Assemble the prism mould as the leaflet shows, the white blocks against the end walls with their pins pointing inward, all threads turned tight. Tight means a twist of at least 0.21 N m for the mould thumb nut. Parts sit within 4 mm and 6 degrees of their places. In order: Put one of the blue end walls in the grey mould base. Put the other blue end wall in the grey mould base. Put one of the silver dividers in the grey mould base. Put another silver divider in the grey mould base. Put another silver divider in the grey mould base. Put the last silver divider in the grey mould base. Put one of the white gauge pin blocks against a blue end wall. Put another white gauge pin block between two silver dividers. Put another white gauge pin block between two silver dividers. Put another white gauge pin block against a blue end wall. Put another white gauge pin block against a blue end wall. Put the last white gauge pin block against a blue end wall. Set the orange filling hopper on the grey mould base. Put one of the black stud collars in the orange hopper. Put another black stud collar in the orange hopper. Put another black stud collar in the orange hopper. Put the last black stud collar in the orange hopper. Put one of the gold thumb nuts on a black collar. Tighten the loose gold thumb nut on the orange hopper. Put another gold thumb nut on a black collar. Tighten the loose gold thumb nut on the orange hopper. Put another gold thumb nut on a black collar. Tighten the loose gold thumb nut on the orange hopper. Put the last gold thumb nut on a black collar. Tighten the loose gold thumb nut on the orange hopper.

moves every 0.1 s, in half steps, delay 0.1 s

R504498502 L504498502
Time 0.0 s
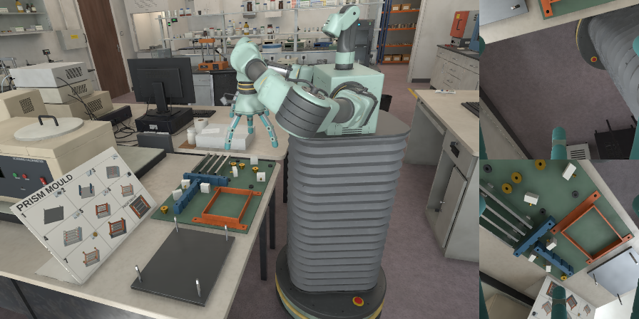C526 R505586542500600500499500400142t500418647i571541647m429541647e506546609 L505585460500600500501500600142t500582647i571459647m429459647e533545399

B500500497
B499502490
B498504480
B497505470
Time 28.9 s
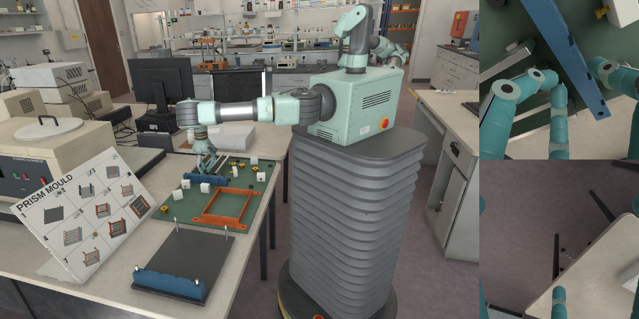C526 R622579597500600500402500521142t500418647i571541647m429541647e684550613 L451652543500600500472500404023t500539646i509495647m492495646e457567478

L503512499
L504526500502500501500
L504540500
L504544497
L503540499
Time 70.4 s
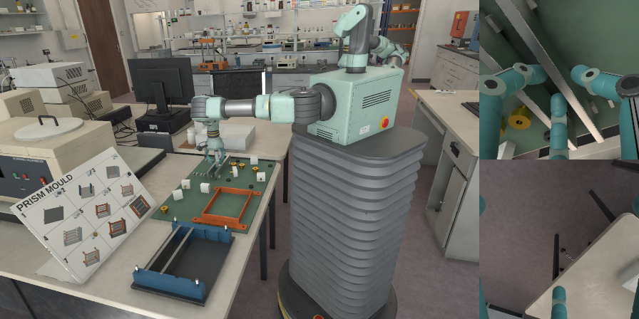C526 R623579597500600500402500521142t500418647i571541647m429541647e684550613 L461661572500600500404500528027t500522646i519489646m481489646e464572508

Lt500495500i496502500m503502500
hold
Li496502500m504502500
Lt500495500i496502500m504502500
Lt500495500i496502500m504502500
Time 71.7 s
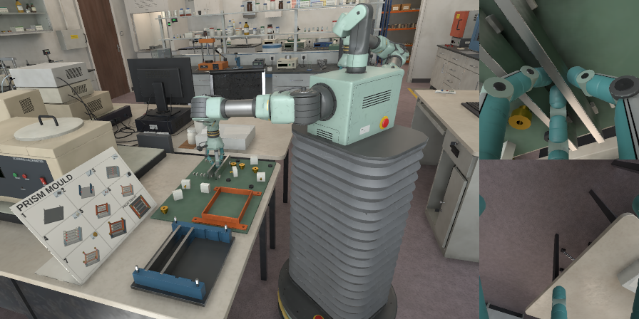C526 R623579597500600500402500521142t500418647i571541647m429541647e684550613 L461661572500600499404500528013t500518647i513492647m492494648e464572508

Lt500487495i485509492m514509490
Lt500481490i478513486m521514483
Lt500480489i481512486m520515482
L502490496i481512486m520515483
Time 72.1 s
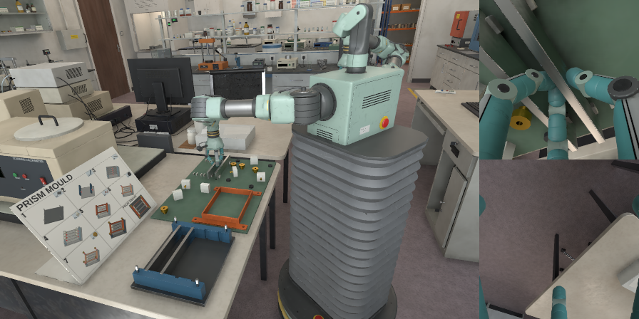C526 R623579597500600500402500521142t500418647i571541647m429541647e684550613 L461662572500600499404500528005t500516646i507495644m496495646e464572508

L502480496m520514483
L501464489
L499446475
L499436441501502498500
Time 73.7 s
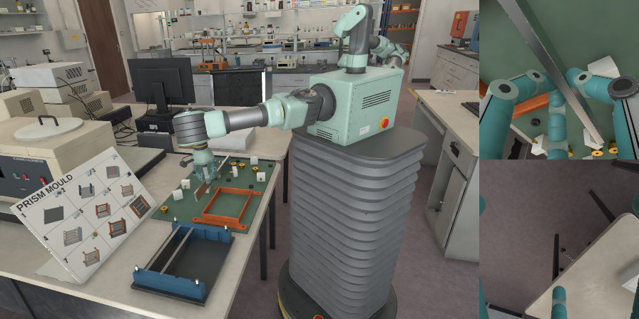C526 R622579597500600500402500521142t500418647i571541647m429541647e684550613 L458646501507600498404507528004t500516646i507495644m496495645e466566436

L496486341497500496500
L496486341496500495500e594530391
L496486341e597522404
L496486341497500496500e595508416
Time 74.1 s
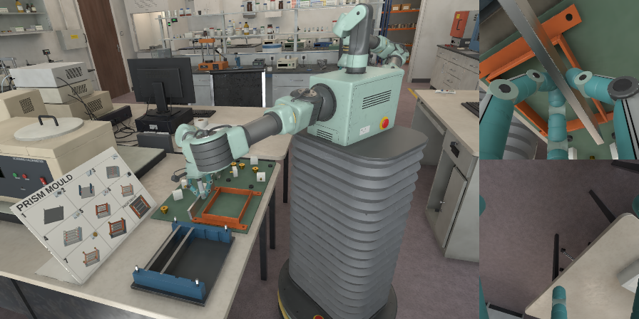C526 R622579597500600500402500521142t500418647i571541647m429541647e684550613 L458645473510599498405510529004t500515646i507495644m496495645e482573412

L495486343497500496500e588496430
L496488345497500496500
L495492351497500496500
L497496361497500496500
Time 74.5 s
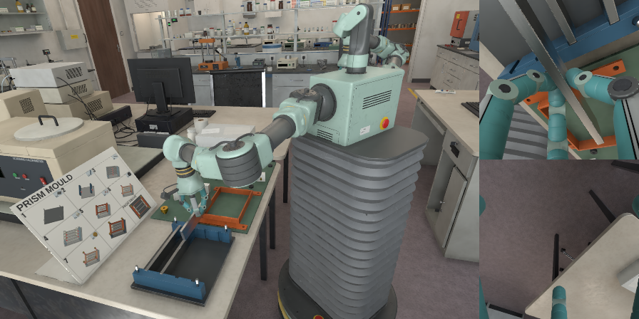C526 R622579597500600500402500521142t500418647i571541647m429541647e684550613 L457644445513599497405513529004t500516646i507495644m496495645e499574399

L498502377497502496500e545484474
L498508402
L501514433
L502512461498500499500
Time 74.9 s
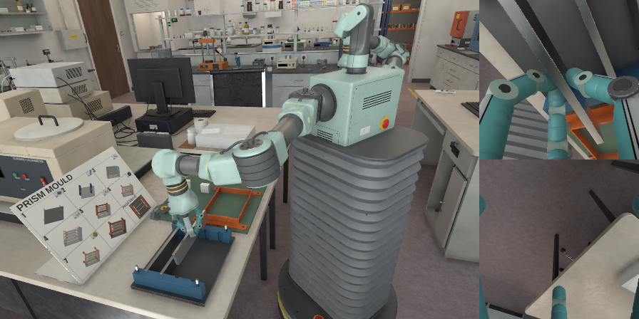C526 R622579597500600500402500521142t500418647i571541647m429541647e684550613 L456645423515599496406516529004t500516646i507495644m496495645e508571393

L502506483
hold
hold
hold
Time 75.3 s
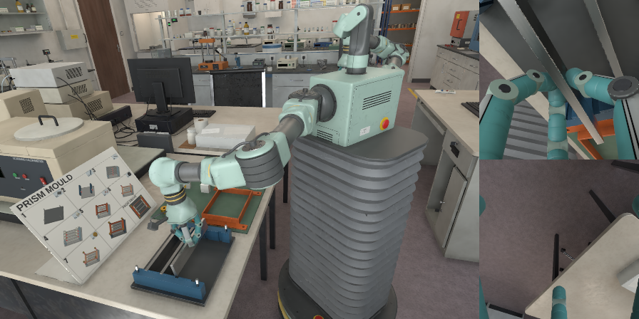C526 R622579597500600500402500521142t500418647i571541647m429541647e683550613 L456648418516599495406517529004t500516646i507495644m496495645e509571393

hold
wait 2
L504492502
hold
hold
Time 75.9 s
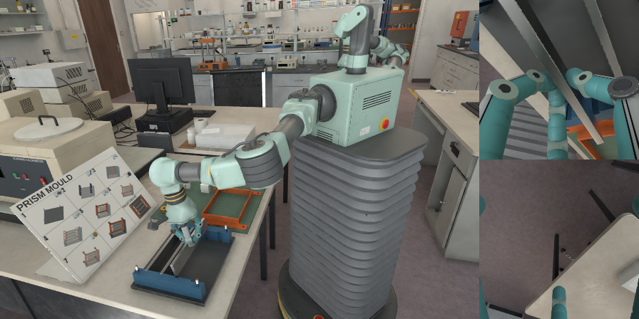C526 R622579597500600500402500521142t500418647i571541647m429541647e684550613 L456648418516599495406517529004t500516646i507495644m496495645e509571393

hold
L504498500499498506500
L504502502499496511500
L504506502499496511500
L504504502
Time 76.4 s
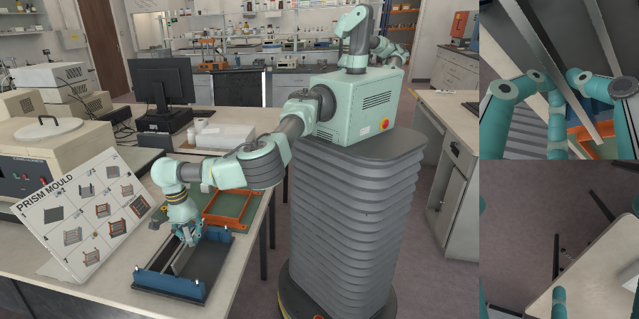C526 R622579597500600500402500521142t500418647i571541647m429541647e684550613 L456649418513599495405514528004t500516646i507495644m496495645e510572392

L504502502
L502500501
L497498501501500503500
L497496501502500505500
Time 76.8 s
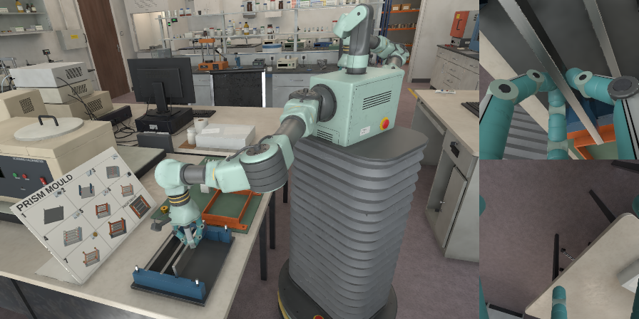C526 R622579597500600500402500521142t500418647i571541647m429541647e683550613 L456650419511599495404512527004t500516646i507495644m496495645e511573392

L502496501503500511500
L508496497506500519500
L511498497506500523500
L511500497507500522500e556532484
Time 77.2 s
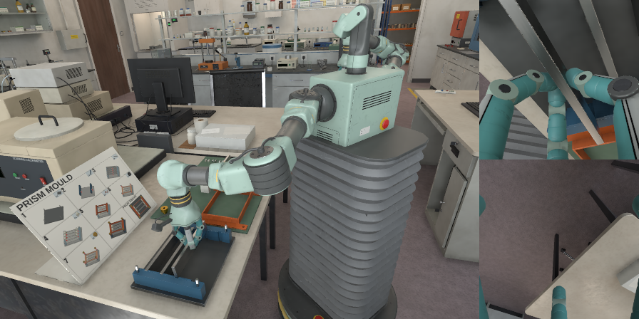C526 R622579597500600500402500521142t500418647i571541647m429541647e683550613 L456651419506600496404506527004t500515646i507495644m496495645e514575391

L510502498503500515500
L507504499503500508500
L504502500
hold
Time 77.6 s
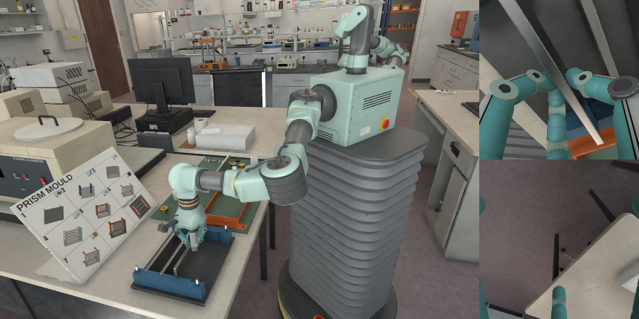C526 R622579597500600500402500521142t500418647i571541647m429541647e683550613 L457652418495600499404496527004t500515646i507495644m496495645e521580389

hold
hold
L503504499
L503516499
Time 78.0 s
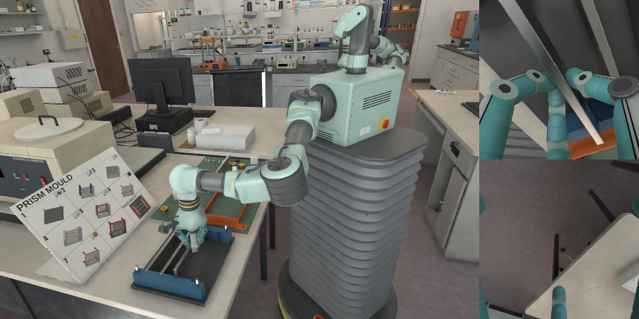C526 R622579597500600500402500521142t500418647i571541647m429541647e683550613 L457653419495600499404496527004t500515646i507495644m496495645e522580389

L503526499502500501500
L503528499
L504522497
L503514499
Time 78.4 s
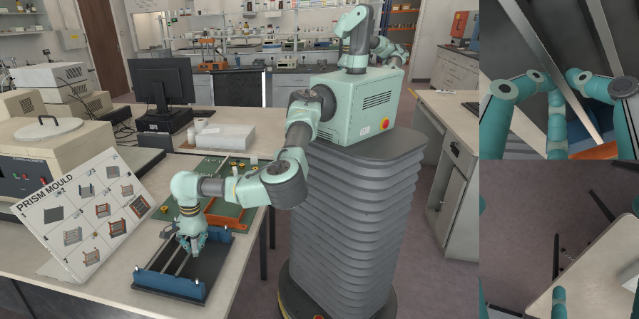C526 R622579597500600500402500521142t500418647i571541647m429541647e683550613 L457659418495600500404495527004t500515646i507495644m496495645e522582389

hold
hold
L503494499
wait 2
L503498499t500490495i490506494m511508492
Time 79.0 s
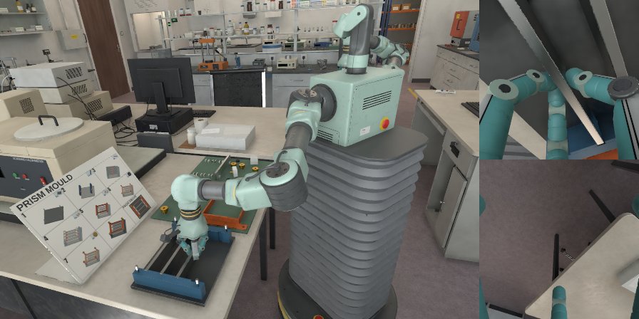C526 R622579597500600500402500521142t500418647i571541647m429541647e683550613 L457661418495600500404495527004t500516646i507495644m496495645e522584389

Lt500499500i499500500m501500500
Lt500502500i501499500m499499500
L503492499t500502500i502499500m498499500
L503474499t500503499i503498499m497498499
L504454506t500506500i507497501m490495500e502482496
L507446544t500507500i508496502m488495501
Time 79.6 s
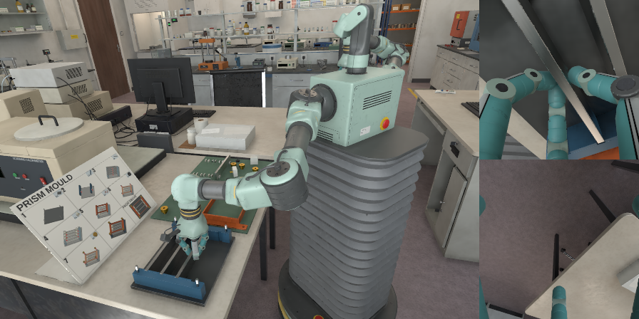C526 R622579597500600500402500521142t500418647i571541647m429541647e683550613 L457659418495600500404495527010t500519647i509494644m494494646e522583389

L512450587t500503500i507497502
L513466628499502497500t500498500m494498501
L515480650t500497500i503499501e420506533
L517492659m498500500e407516545
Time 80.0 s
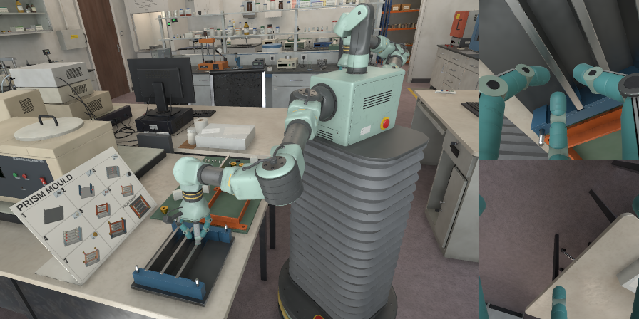C526 R623579597500600500402500521142t500418647i571541647m429541647e683550613 L458651430495600500404495527027t500524647i517490646m483489647e517580390

L516496661501500498500e396518559
L517496659
L517496659e373478585
L517494659501500498500e362446607
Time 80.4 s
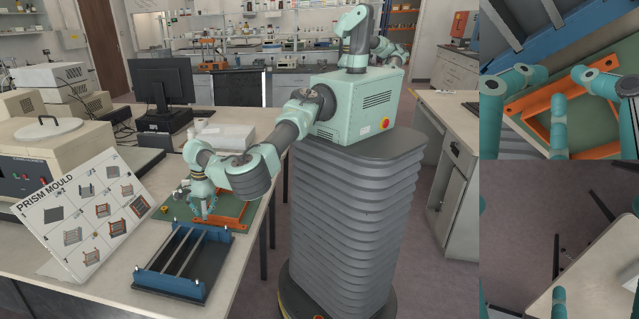C526 R622579597500600500402500521142t500418647i571541647m429541647e683550613 L461651459496600500404497528027t500522647i518490647m481489647e499582400

L517496659e358426632
L519498660e369428651
L520500663502500496500e386442664
L520498663e404454673
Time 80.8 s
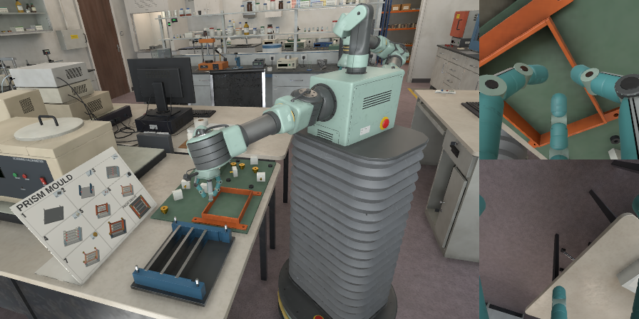C526 R622579597500600500402500521142t500418647i571541647m429541647e683550613 L463650487497600499404497528027t500522647i519490647m481489647e475572421

L519498660e423466676
L519496660501500498500
L518496662
L516496661
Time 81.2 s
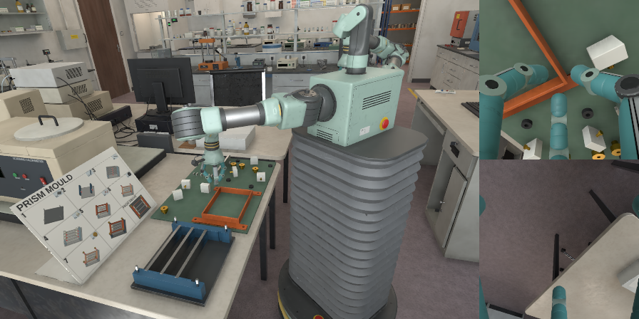C526 R622579597500600500402500521142t500418647i571541647m429541647e684550613 L466651515498600499404499528027t500522647i519490647m481489647e460565451

L517496659503500499500
L516498652
L517498646501500498500
L515500633
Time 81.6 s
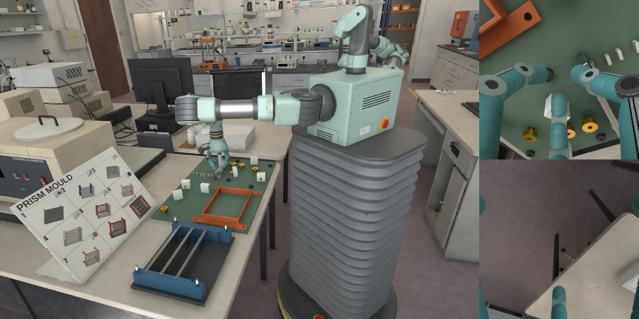C526 R622579597500600500402500521142t500418647i571541647m429541647e684550613 L468651544499600499404499528027t500522647i519490647m481489647e457564480

L512502616501502498500
L509504588
L507504557
L502502530
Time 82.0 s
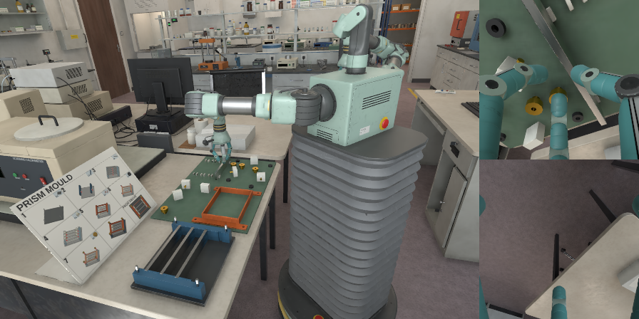C526 R623579598500600500402500521142t500418647i571541647m429541647e684550613 L470652565500600499404501529027t500522647i519490647m481489647e461566501

hold
hold
hold
hold
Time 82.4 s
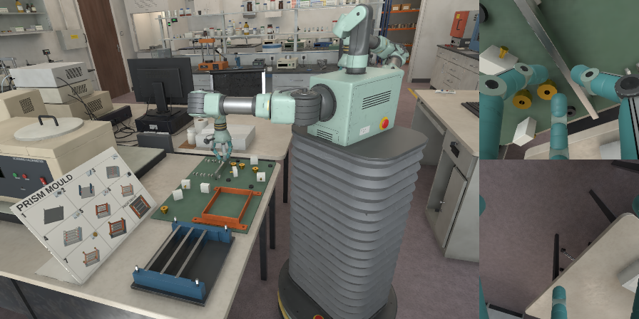C526 R623579597500600500402500521142t500418647i571541647m429541647e684550613 L471652570500600500404500529027t500522647i519490647m481489647e462566505

hold
hold
L502498496
L500498496
L500498496
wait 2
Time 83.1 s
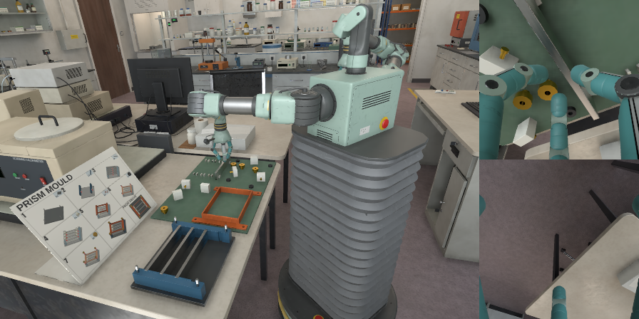C526 R623579597500600500402500521142t500418647i571541647m429541647e684550613 L471652569500600500404500529027t500522647i519490647m481489647e462567504

L501518498500498500500
L501538498e504522509
L501550498e507528517
L501546498502498501500
L501530498
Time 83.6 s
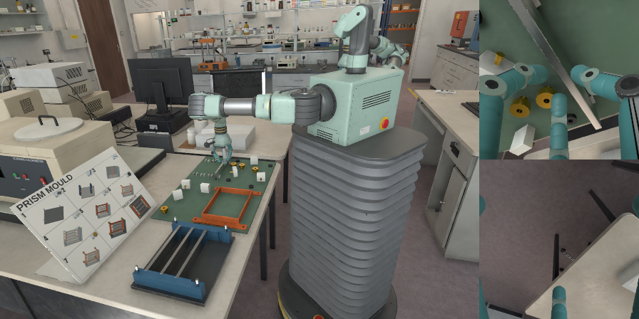C526 R623579597500600500402500521142t500418647i571541647m429541647e684550613 L471657569500600499404500528027t500522647i519490647m481489647e462569506

hold
hold
hold
Lt500496500i496502500m504502500
Lt500495500m504503500
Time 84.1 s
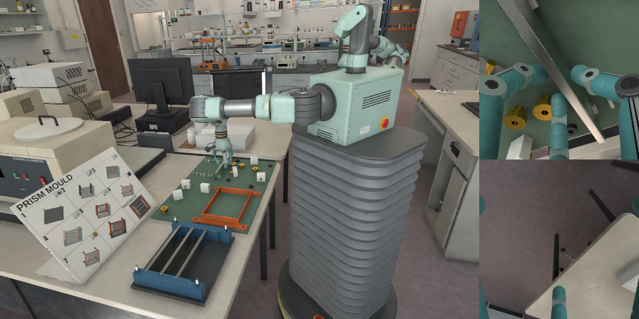C526 R623579597500600500402500521142t500418647i571541647m429541647e684550613 L471662569500600500404500527027t500522647i519490647m481489647e463572506

Lt500495500i496502500m504503500
Lt500495500i495502500m505503500
Lt500500499i496502500m505502500
Lt500501500i496503500m505502500
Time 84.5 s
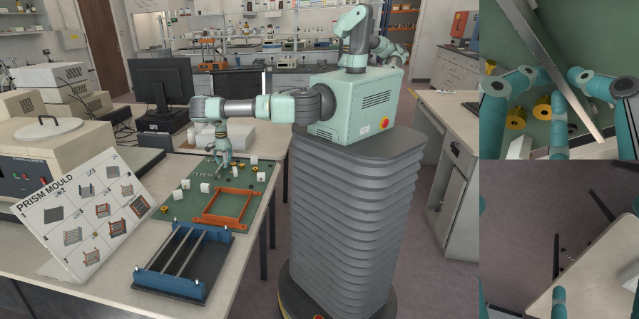C526 R623579597500600500402500521142t500418647i571541647m429541647e684550613 L470662569500600500404500527018t500517647i514492647m485492647e463572506

Li495503500m505503500
Lm505503500
Li495503500m505503500
Li499501499m506504499
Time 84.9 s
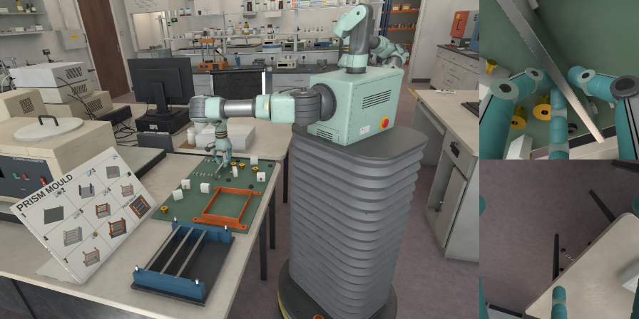C526 R623579597500600500402500521142t500418647i571541647m429541647e684550613 L471662569500600500404500527011t500519647i510494647m490494647e463572506

Lt500495498i495503497m505504497
Lt500487494i487508491m513508491
Lt500480490i479513485m520513484
Lt500480489i478514483m521514482
L501494498i478513483
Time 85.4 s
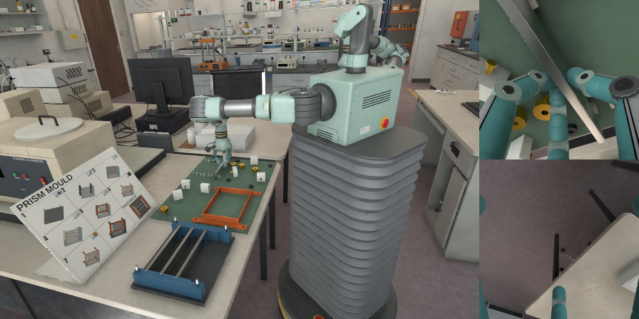C526 R623579597500600500402500521142t500418647i571541647m429541647e684550613 L471662569500600500404500527004t500517646i506496646m495496646e463572506

L501486498m522514482
L501476494t500481490
L498460477501500498500
L499452450
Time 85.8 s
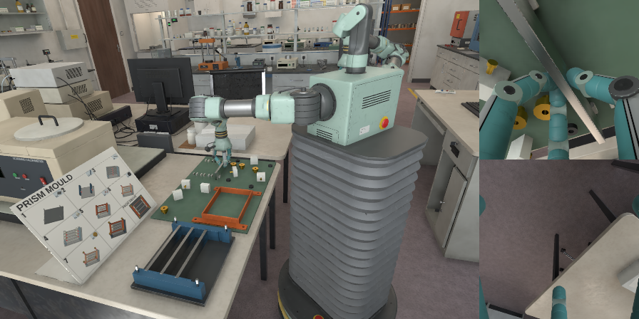C526 R622579597500600500402500521142t500418647i571541647m429541647e684550613 L471661569500600500404500527004t500516646i506496645m495496646e462571506

L499448410499500497500
L499454376499500497500
L498464351497500496500
L498474342498502495500
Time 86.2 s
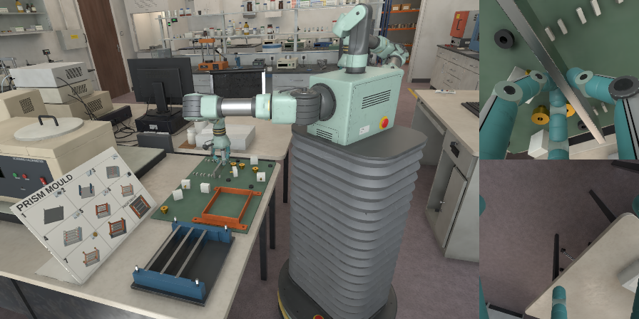C526 R623579597500600500402500521142t500418647i571541647m429541647e684550613 L470653556501600500404501527004t500516646i506496645m495496646e459566492

L497480339
L499482340498500495500
L498484342497500496500
L500484343498500495500
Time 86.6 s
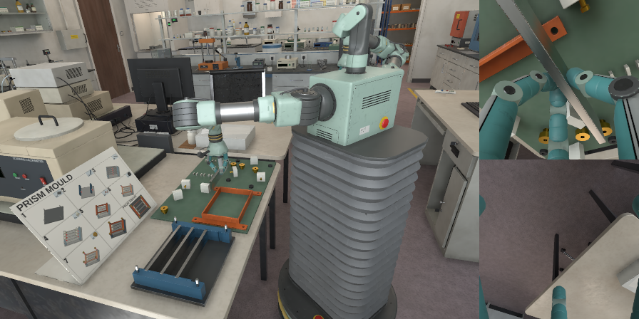C526 R622579597500600500402500521142t500418647i571541647m429541647e684550613 L470650528504600499404504528004t500516646i505496645m495496646e458565464

L498484342497502496500
L499484340498502495500
L498484342497500496500
L500484343497500496500e598534353
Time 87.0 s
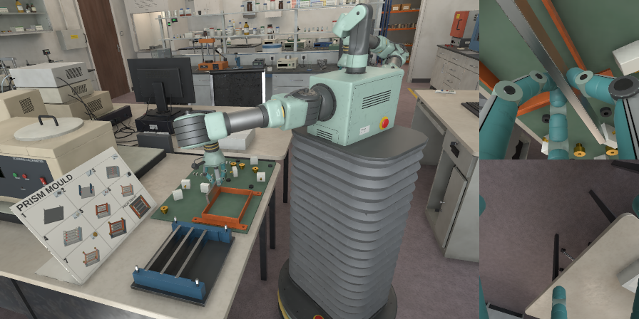C526 R622579597500600500402500521142t500418647i571541647m429541647e684550613 L469649501507600499404507528004t500516646i505496645m495496646e466568434

L500484343497500496500e610536365
L500484343497502496500
L499484340497500496500
L499484340497500496500
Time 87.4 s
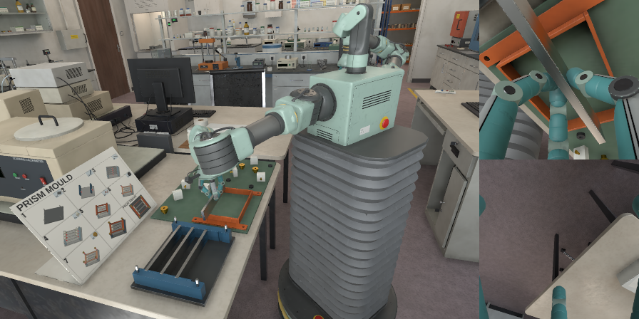C526 R622579597500600500402500521142t500418647i571541647m429541647e684550613 L469647473510600498405510528004t500516646i506496645m495496646e486574409

L498482342496500495500e606478424
L499484344497502496500e598476440
L498486351497502496500e587476453
L499490358497502496500
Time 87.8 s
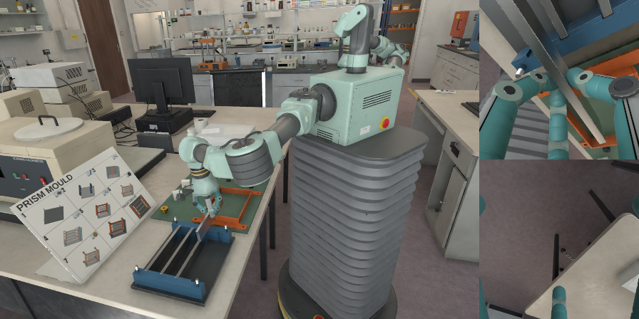C526 R622579597500600500402500521142t500418647i571541647m429541647e684550613 L468645445513599497405513528004t500516646i505496645m495496646e505571394

L499496371
L499502387497500496500
L500510417
L501514446
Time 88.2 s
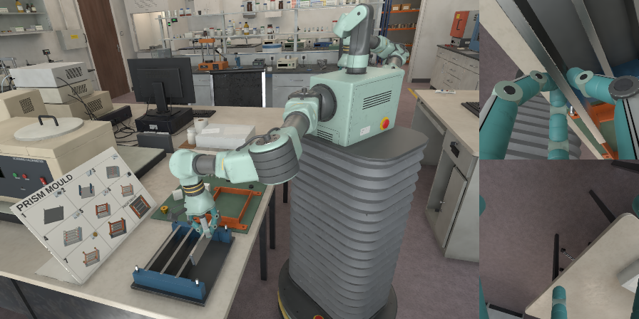C526 R622579597500600500402500521142t500418647i571541647m429541647e683550613 L468645421515599496405515529004t500516646i506496645m495496646e517567389

L502510474
hold
hold
hold
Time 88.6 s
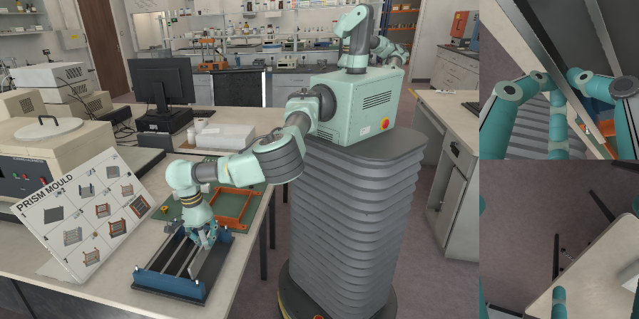C526 R622579597500600500402500521142t500418647i571541647m429541647e683550613 L468648414516599495406517528004t500516646i506496645m495496646e518566388

hold
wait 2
L504492502
hold
hold
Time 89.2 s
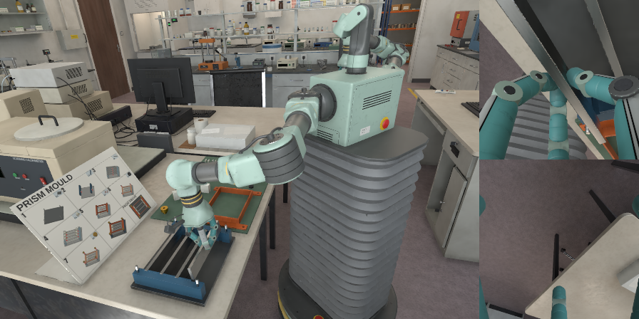C526 R622579597500600500402500521142t500418647i571541647m429541647e683550613 L468648415516599495406517528004t500516646i505496645m495496646e519566388

hold
L503502499500502504500
L502508501501502507500e513516496
L504510502
L502504501
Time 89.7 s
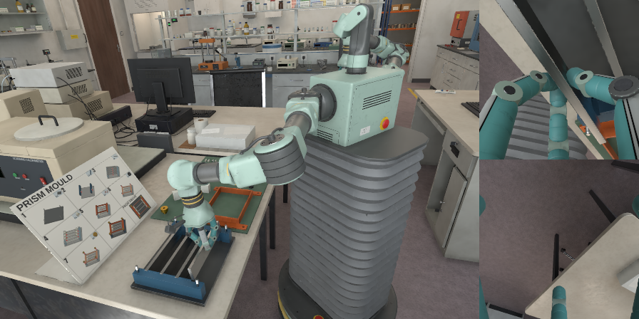C526 R622579597500600500402500521142t500418647i571541647m429541647e683550613 L468649415514599495406515529004t500516646i506496645m495496646e519567388

L499498502501500503500
L497496501500500504500
L502496501503500513500
L508498497505500521500
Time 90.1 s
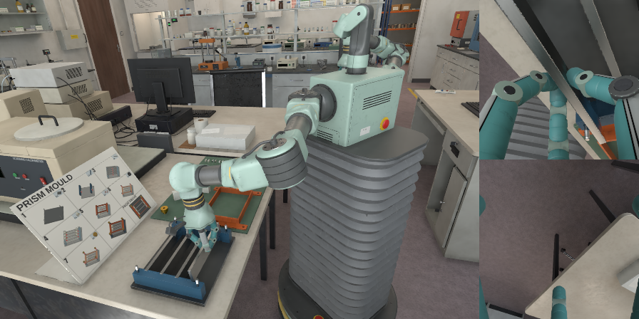C526 R622579597500600500402500521142t500418647i571541647m429541647e683550613 L468651415512599496405513529003t500516646i505496645m495496646e520569388

L511500497508500524500
L511500497507500522500
L508502497506500514500
L505504498
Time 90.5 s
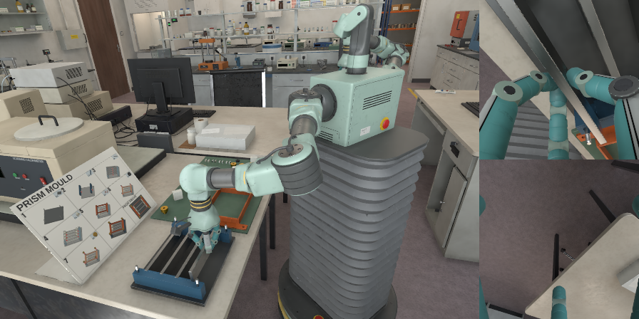C526 R622579597500600500402500521142t500418647i571541647m429541647e683550613 L469652415500600499404501530004t500516646i505496645m495496646e529572386

L504502500501500503500
hold
hold
hold
